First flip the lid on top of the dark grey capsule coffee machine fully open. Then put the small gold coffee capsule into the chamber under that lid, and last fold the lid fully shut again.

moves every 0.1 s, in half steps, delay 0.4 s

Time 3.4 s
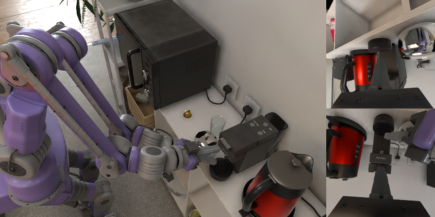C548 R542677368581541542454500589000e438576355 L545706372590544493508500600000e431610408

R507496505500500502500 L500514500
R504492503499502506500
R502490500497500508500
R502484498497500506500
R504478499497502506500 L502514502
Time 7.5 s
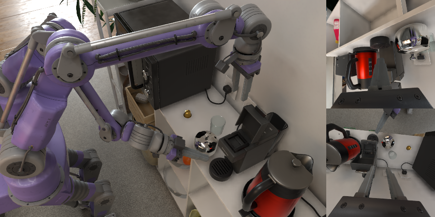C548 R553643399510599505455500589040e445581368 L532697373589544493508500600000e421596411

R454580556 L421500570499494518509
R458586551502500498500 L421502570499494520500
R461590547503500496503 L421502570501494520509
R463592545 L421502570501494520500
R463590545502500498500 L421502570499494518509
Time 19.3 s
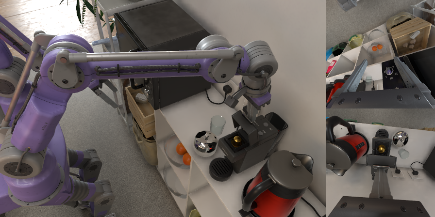C548 R562656378518598510454500589000e446580361 L450693440547588506487500599080e354567436

R479540489
R491534495
R496528497
R498522500
R500520500
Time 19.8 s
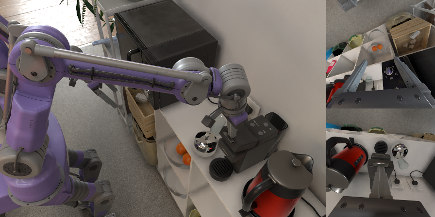C548 R550667372518598510454500589000e439576360 L450693440547588506487500599080e354567436

R500528500
R502534500
R502534500
hold
hold
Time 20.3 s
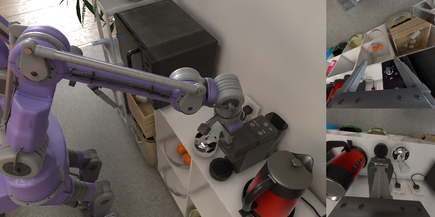C548 R549671371519598510454500589000e440577360 L449693440547588506487500599080e354567436

R500510500
R498490498500500502512
R489462490
R475438480500500500540
R455436463500500500537
R443444449500500500540
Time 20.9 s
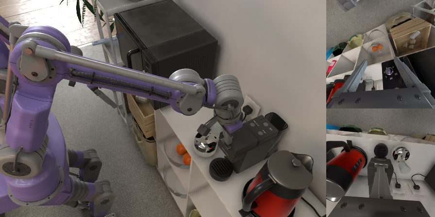C548 R549671371518598510454500589000e440577360 L450693440546588506487500599080e354568436

R443452447500500500535
R448456452500500500531
R461466464
R473480476
R488492488
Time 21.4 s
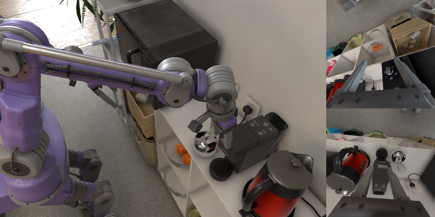C548 R538657362518598510454500589056e425571358 L450693440547588506487500599080e354567436

hold
hold
hold
hold
hold
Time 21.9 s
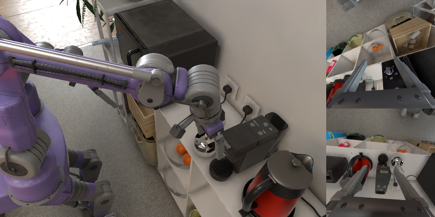C548 R530650355518598510454500589080e418569358 L450693440547588506487500599080e354567436

hold
R500500500
hold
hold
hold
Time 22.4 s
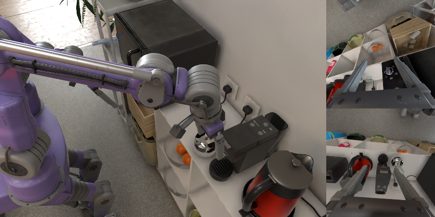C548 R531650355518598510454500589080e418569358 L450693440547588506487500599080e354567436

hold
hold
hold
hold
hold
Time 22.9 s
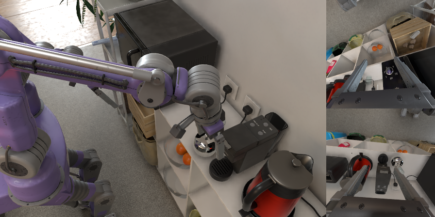C548 R531650355518598510454500589080e418569358 L450693440547588506487500599080e354567436

done
